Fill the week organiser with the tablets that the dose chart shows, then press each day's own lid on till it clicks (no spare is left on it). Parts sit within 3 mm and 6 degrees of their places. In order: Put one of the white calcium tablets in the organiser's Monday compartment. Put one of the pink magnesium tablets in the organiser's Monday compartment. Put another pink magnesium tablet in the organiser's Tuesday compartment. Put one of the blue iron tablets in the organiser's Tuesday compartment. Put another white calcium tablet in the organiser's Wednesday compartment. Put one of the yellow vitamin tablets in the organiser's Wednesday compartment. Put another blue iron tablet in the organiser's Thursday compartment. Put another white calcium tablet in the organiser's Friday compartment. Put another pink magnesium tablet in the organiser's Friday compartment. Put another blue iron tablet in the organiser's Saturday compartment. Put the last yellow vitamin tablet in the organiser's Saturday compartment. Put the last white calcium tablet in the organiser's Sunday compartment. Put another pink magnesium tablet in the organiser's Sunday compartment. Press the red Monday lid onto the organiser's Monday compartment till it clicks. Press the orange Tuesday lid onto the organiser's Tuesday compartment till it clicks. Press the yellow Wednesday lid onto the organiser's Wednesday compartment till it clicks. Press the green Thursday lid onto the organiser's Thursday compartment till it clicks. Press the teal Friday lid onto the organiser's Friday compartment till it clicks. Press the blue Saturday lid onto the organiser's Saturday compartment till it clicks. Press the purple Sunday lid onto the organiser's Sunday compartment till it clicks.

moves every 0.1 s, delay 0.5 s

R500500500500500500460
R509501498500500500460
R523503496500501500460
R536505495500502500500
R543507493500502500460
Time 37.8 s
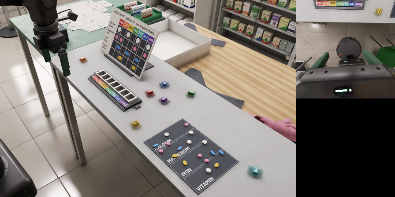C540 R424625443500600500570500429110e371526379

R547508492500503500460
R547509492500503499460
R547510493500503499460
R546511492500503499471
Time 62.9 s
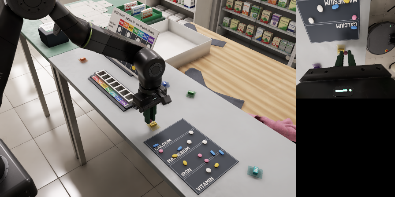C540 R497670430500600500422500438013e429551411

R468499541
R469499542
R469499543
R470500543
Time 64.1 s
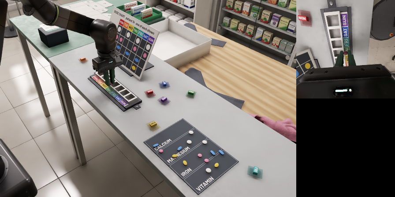C540 R457670486500600499422500437013e407552436

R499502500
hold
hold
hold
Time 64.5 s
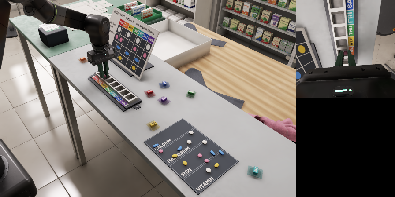C540 R451674500500600499422500438013e404557444

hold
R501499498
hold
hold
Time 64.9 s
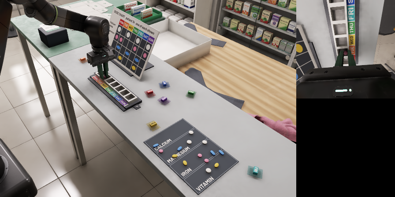C540 R451675500500600500422500438013e404558445

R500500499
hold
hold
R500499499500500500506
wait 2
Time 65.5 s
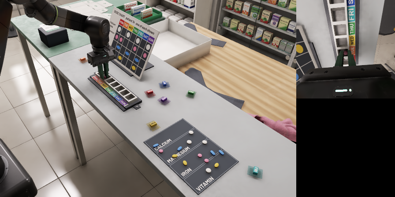C540 R451675500500600500422500438013e404558445

hold
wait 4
R502494494
R507487486500498500500
R514485474500493500500
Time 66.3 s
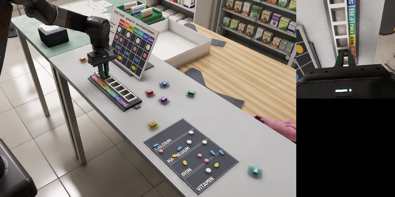C540 R451675500500600500422500438019e405558445

R521491461500486500497
R527496454500480500500
R528498452500477500500
R527499451500476500500
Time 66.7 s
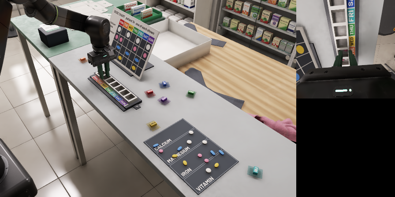C540 R453672496500600500424500436019e405556442

R527499451500476499500
R527500452500476499500
R527500453499475500500
R527499453499475500500
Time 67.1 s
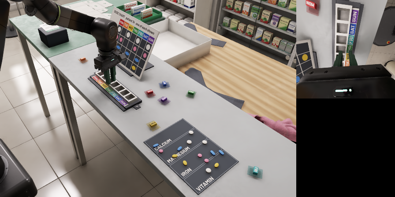C540 R463670479500600500442500418016e410551433

R527499452500476500500
R527499452500476500500
R527499452500475500500
R527500452499475499500
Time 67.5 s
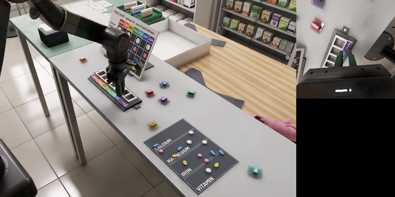C540 R475670459500600500475500403016e417549423

R527500452499476499500
R527499453500476500500
R527499453500476500500
R525502456500481499500
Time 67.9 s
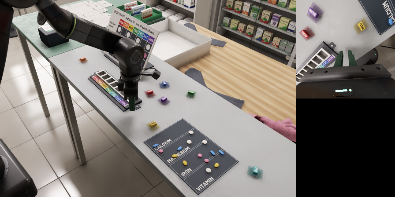C540 R487670438499600501511501401016e424548414

R521506461499488499500
R514506473499493500500
R506503488
hold
